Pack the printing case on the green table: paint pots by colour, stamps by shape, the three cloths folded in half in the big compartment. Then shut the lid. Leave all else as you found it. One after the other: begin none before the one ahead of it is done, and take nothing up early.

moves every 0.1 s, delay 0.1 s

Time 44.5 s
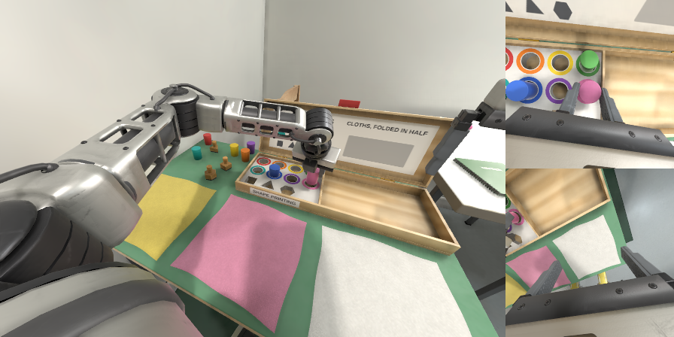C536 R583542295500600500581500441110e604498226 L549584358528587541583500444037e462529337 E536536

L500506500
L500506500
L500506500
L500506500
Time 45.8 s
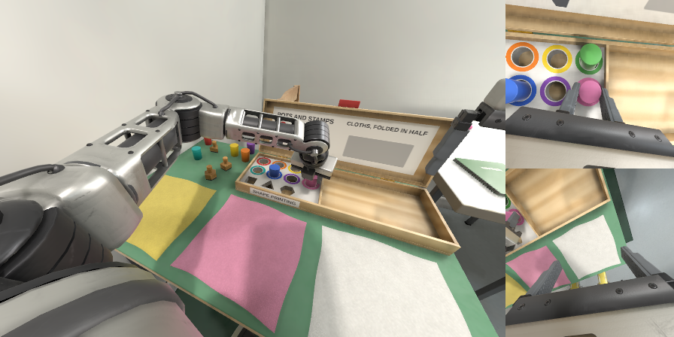C536 R583542295500600500581500441110e604498227 L549590358528587542583500444037e463532337 E536536

hold
hold
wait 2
L500494500e498494500
L500487500e498491500
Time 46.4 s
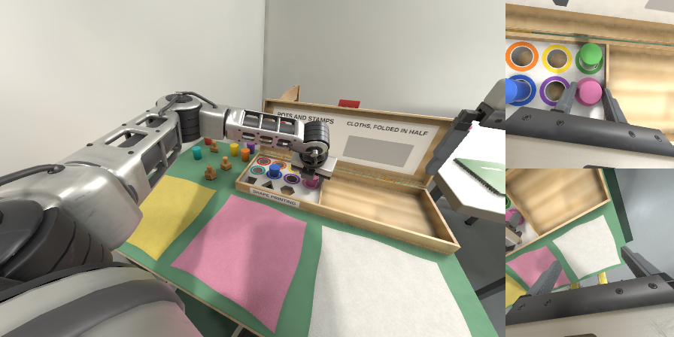C536 R583542295500600500581500441110e604498226 L549590358528587541583500444047e463531337 E536536

L500478500e499487499
L498474501
L490474505500498500500
L479479510500496500500
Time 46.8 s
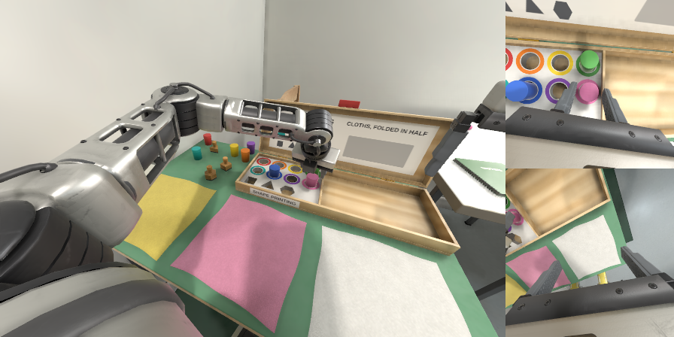C536 R583542295500600500581500441110e604498226 L548580358528587542583500445047e460526337 E536536

L469490514500495500500
L462498518500493500503
L458501519500492500500
L458501520500492500500
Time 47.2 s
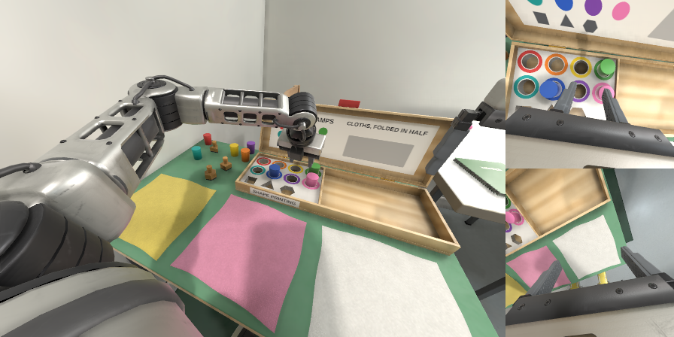C536 R583542295500600500581500441110e604498226 L535577365524587544588500452050e447526337 E536536

L458501520500492500500
L458501519500493500500e469501493
L458501519500493500500e471501492
L458500519500492500500e472502491
